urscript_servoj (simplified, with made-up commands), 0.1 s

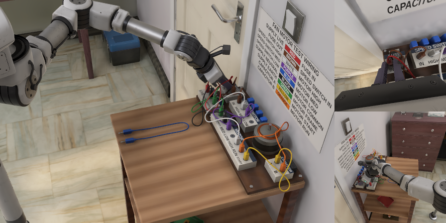R joints -42 93 100 100 121 52 126, 886 -108 879, 61 -20 -76, -31 -95 0, 17. Torso joints 623. Base. Camera 80 -944 1802, 41 61 -68, 83 -56 -1
servoj([-0.7374, 1.6188, 1.7453, 1.7513, 2.1134, 0.8993, 2.2017])
rq_move(215)
set_torso([0.623])
set_base([0.000, 0.000, 0.0000])

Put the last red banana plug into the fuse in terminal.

servoj([-0.7942, 1.6608, 1.6985, 1.8490, 2.0770, 0.9520, 2.1892])
set_torso([0.621])
set_base([0.000, 0.000, 0.0001])
